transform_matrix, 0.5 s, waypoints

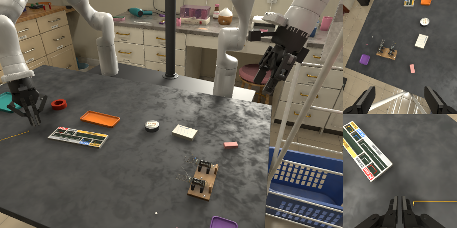R 655 -185 40, 21 36 -91, 86 -51 0, 7. L 454 515 242, 30 -26 -92, -91 -37 -19, 85. Camera 1084 545 536, -75 -35 -56, -43 90 1
right matrix: 0.464 0.861 0.208 0.655 0.783 -0.508 0.358 -0.185 0.414 -0.003 -0.910 0.040; gripper: 0.007
left matrix: 0.289 -0.909 0.299 0.454 -0.890 -0.370 -0.264 0.515 0.351 -0.190 -0.917 0.242; gripper: 0.085

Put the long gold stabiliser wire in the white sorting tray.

right matrix: 0.464 0.861 0.209 0.681 0.783 -0.509 0.358 -0.200 0.414 -0.002 -0.910 0.030; gripper: 0.008
